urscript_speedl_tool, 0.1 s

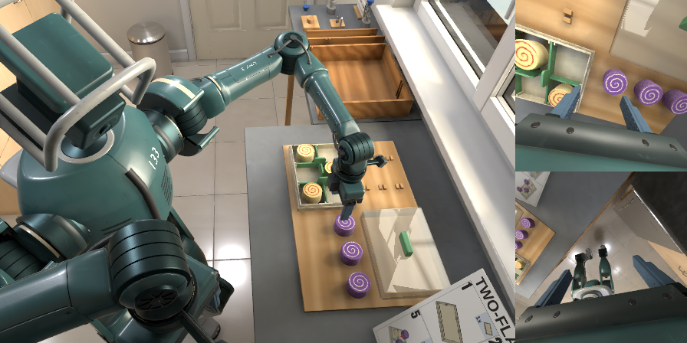R -94 525 159, 0 100 0, -52 0 -86, 110. L 214 854 599, -1 100 1, 15 1 -99, 72. Base. Camera 947, 0 77 64, 100 0 0

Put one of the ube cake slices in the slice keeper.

speedl(in_tool([0.000, 0.000, 0.000, 0.00, 0.00, 0.00]), a=5) # right
rq_move(0) # right
speedl(in_tool([0.042, 0.070, 0.043, 0.00, 0.00, 0.00]), a=5) # left
rq_move(89) # left
set_base([0.000, 0.000, 0.00])
